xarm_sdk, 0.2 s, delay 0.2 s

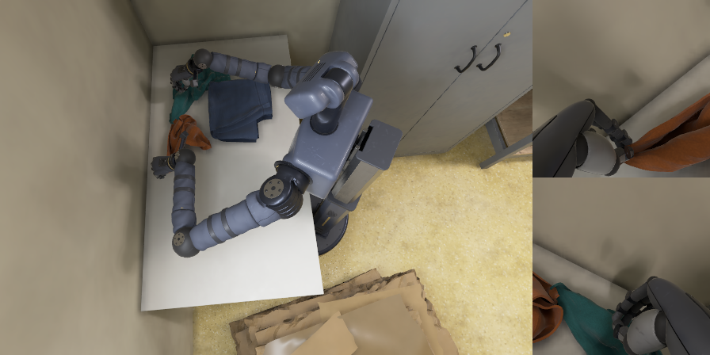R 709 -88 914, 11 9 -99, 92 37 14, 0, tips 16 44 120, 21 54 123, 4 57 124, -13 60 122, -28 63 109. L 591 250 866, 18 3 -98, -89 -43 -17, 0, tips 17 -38 124, 21 -52 126, 8 -52 126, -12 -47 122, -28 -49 109. Base. Camera -16 444 2025, 17 -28 -94, -89 -46 -2
right.set_servo_cartesian([708.7, -87.6, 914.1, 172.1, -2.7, 112.2])
right.set_gripper_position(0)
right.move_thumb(16.2, 43.9, 120.0)
right.move_index(20.7, 53.8, 123.1)
right.move_middle(4.0, 57.0, 123.6)
right.move_ring(-12.6, 60.1, 121.6)
right.move_little(-27.9, 62.5, 109.1)
left.set_servo_cartesian([591.3, 249.9, 865.9, -170.0, -3.0, -64.8])
left.set_gripper_position(0)
left.move_thumb(17.0, -37.7, 124.4)
left.move_index(21.4, -52.0, 126.2)
left.move_middle(8.2, -52.3, 126.2)
left.move_ring(-12.1, -47.4, 121.8)
left.move_little(-28.0, -49.2, 109.1)
base.move(0.0, 0.0, 0.0)

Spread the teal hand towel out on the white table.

right.set_servo_cartesian([723.2, -36.4, 874.1, 169.2, -1.0, 112.0])
right.set_gripper_position(85)
right.move_thumb(14.7, 34.3, 123.6)
right.move_index(20.5, 58.7, 124.6)
right.move_middle(4.0, 59.8, 125.0)
right.move_ring(-12.6, 60.2, 121.5)
right.move_little(-27.8, 62.4, 109.1)
left.set_servo_cartesian([591.4, 250.1, 865.6, -170.0, -3.0, -64.8])
left.move_thumb(22.0, -81.3, 98.1)
left.move_index(18.2, -24.5, 111.7)
left.move_middle(4.8, -38.0, 118.2)
left.move_ring(-12.1, -47.3, 121.8)
left.move_little(-27.7, -49.9, 109.1)
base.move(-0.1, 0.0, 0.0)
